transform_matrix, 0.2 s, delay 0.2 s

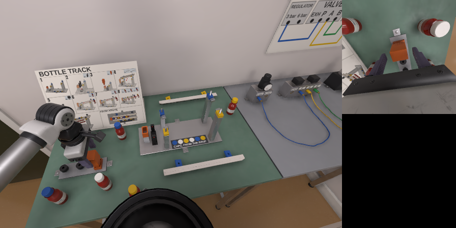R 566 221 94, 1 -1 -100, -100 3 -1, 70. Base. Camera 246 -16 626, 64 -14 -75, -21 -98 0
matrix: -0.025 -1.000 0.005 0.566 -1.000 0.025 -0.008 0.221 0.008 -0.005 -1.000 0.094; gripper: 0.070
base: 0.000 0.000 0.000

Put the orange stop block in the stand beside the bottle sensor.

matrix: -0.024 -1.000 0.007 0.566 -1.000 0.024 -0.008 0.221 0.007 -0.007 -1.000 0.081
